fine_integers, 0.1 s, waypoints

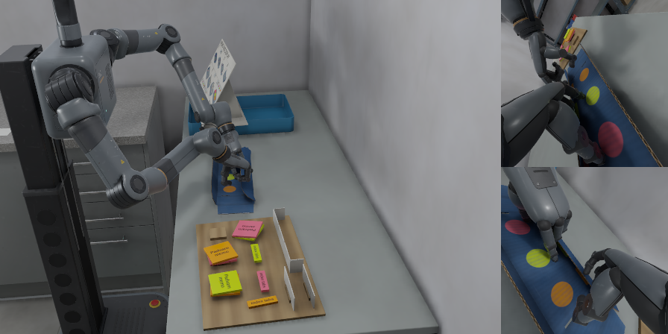R 514 0 31, -3 -1 -100, 95 32 -3, 25, tips 17 18 107, 27 75 109, 6 44 75, -13 40 67. L 521 147 15, 31 1 -95, -7 100 -1, 71, tips 17 12 122, 29 -108 123, 6 -44 75, -13 -40 67. Base. Camera 454 -1511 909, 6 88 -47, 100 -9 -3
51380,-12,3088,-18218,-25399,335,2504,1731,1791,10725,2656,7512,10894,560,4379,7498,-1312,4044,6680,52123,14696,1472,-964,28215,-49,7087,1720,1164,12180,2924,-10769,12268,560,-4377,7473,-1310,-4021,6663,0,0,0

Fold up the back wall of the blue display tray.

51381,-13,5089,-18002,-25447,591,4362,1680,489,12020,2763,9204,12370,560,4378,7518,-1320,4042,6690,52373,15277,-328,-1422,28401,313,5692,2664,913,12245,2925,-10573,12267,560,-4370,7450,-1297,-3995,6713,3,-3,-7
